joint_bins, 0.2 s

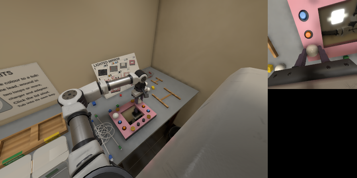R joints -3 94 90 102 87 89 81, 584 -375 52, 1 0 -100, 0 100 0, 39. Torso joints 575. Base. Head -38 40. Camera 236 -52 576, 60 -47 -65, -62 -79 0

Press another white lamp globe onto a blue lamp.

128 129 127 128 127 129 128 71 128 128 128 128 128 128
